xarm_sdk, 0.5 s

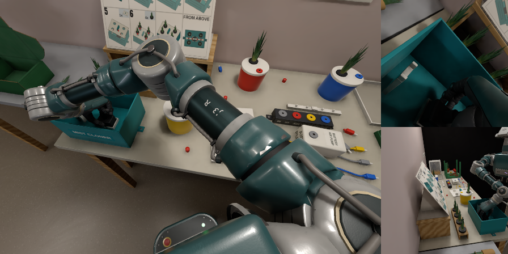R 576 139 40, -9 -13 -99, 85 -53 -1, 36, tips 15 22 124, 23 73 125, 6 73 125, -10 43 56, -22 42 51. Base. Head -22 57. Camera 118 -26 552, 50 -20 -84, -37 -93 0
arm.set_servo_cartesian([576.3, 139.1, 39.6, -179.4, 9.1, 58.0])
arm.set_gripper_position(317)
arm.move_thumb(15.4, 21.9, 124.2)
arm.move_index(23.4, 72.7, 125.1)
arm.move_middle(6.0, 72.5, 124.6)
arm.move_ring(-10.2, 42.7, 56.0)
arm.move_little(-22.2, 42.0, 51.0)
base.move(0.0, 0.0, 0.0)
head.move(-21.7, 57.4)

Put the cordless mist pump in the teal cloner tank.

arm.set_servo_cartesian([576.6, 139.0, 54.4, -179.4, 9.1, 58.1])
arm.set_gripper_position(419)
arm.move_thumb(14.7, 18.5, 124.3)
arm.move_index(23.4, 76.4, 125.2)
arm.move_middle(6.0, 76.5, 124.7)
arm.move_ring(-10.2, 40.7, 62.0)
arm.move_little(-21.7, 40.0, 56.0)
base.move(0.1, 0.0, 0.0)
